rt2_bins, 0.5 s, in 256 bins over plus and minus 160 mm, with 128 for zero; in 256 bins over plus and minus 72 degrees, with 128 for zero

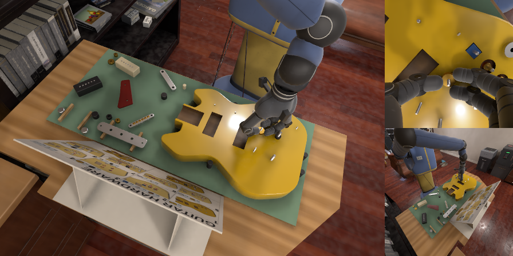R 674 229 60, 1 1 -100, -80 60 0, 11, tips 0 -20 159, 15 15 161, -15 12 160. Base. Camera 1154 244 716, -47 -24 -85, -56 82 8

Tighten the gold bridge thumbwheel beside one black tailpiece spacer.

0 129 129 130 127 128 175 225 128 125 129 128 134 129 128 135 128 128 128 128
